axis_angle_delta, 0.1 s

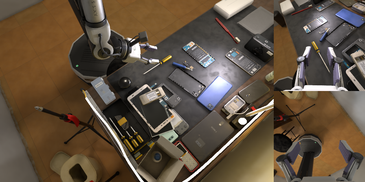R 679 -248 249, 0 0 -100, 0 -100 0, 96. L 445 512 119, -33 75 -57, 94 24 -24, 42. Camera 814 520 618, -38 -10 -92, -13 99 -5

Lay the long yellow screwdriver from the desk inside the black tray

right rotation: -0.37 -0.93 0.03 0.1
left position: -2.8 2.8 -0.7; rotation: -0.13 -0.52 0.84 17.3
